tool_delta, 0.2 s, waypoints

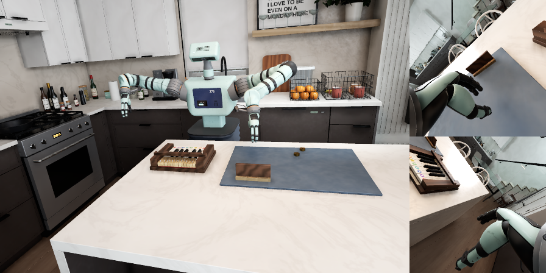R -470 329 1462, 0 100 0, -4 0 -100, 81, tips 13 -10 103, 20 89 104, 5 90 105. L 196 424 1157, -1 100 0, -1 0 100, 35, tips 13 -15 105, 20 -63 105, 5 -63 106. Base. Camera 1450, -3 33 95, 100 8 0

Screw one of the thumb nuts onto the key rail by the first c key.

R500500500500500500500t500500499i500500500m500500500 L448499500500500494499t500500500i500500500m500500500 B500500500
